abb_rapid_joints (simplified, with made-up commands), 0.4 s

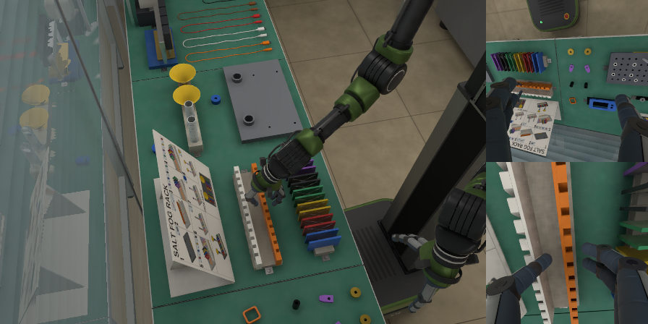R joints -23 9 68 -26 -44 -138, 542 -66 83, 0 0 -100, -100 10 0, 39, tips 0 -29 146, 12 28 147, -12 28 147. L joints 24 -8 139 -16 -107 -132, 367 340 371, 11 -26 -96, 24 94 -23, 126, tips 0 75 145, 12 -74 147, -12 -74 147. Torso joints 842. Base. Camera 807 560 1299, -17 -54 -83, -95 30 0
T_ROB_R: MoveAbsJ [-22.5,9.2,67.8,-26.2,-43.5,-138.1], v10, fine, tool0;
T_ROB_R: g_MoveTo 39.4;
T_ROB_R: Set_thumb [0.0,-28.9,145.7];
T_ROB_R: Set_index [11.5,27.6,146.8];
T_ROB_R: Set_middle [-11.5,27.6,146.8];
T_ROB_L: MoveAbsJ [24.3,-8.3,139.0,-16.4,-106.6,-132.3], v10, fine, tool0;
T_ROB_L: g_MoveTo 126.1;
T_ROB_L: Set_thumb [0.0,75.2,145.4];
T_ROB_L: Set_index [11.5,-74.1,146.5];
T_ROB_L: Set_middle [-11.5,-74.1,146.5];
Set_torso [842.4];
Set_base [0.0,0.0,0.0];

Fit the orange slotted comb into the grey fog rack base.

T_ROB_R: MoveAbsJ [-22.5,10.7,61.5,-28.7,-39.2,-134.8], v80, fine, tool0;
T_ROB_R: g_MoveTo 22.9;
T_ROB_R: Set_thumb [0.0,-19.3,145.8];
T_ROB_R: Set_index [11.5,18.4,146.8];
T_ROB_R: Set_middle [-11.5,18.4,146.8];
Set_base [0.0,0.1,0.0];
